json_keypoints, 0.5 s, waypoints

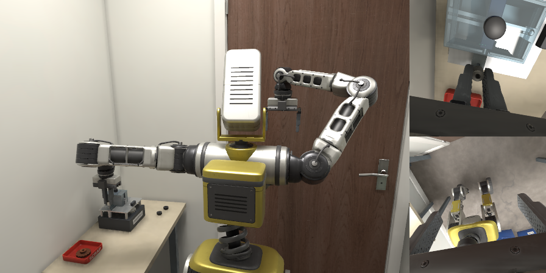R 322 -114 465, 0 0 -100, 0 -100 0, 110. L 162 618 138, 0 1 -100, 6 -100 -1, 15. Base. Camera -868 -159 707, 93 29 -23, 29 -96 -2
{"right": {"points": [322.1, -113.7, 585.4, 322.0, -48.5, 465.5, 321.9, -178.5, 465.3]}, "left": {"points": [162.0, 616.7, 258.1, 162.9, 600.1, 138.0, 160.8, 635.6, 138.3]}, "base": [0.0, 0.0, 0.000]}

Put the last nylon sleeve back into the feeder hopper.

{"left": {"points": [162.6, 617.5, 240.1, 162.4, 607.8, 120.0, 161.4, 627.8, 120.1]}}
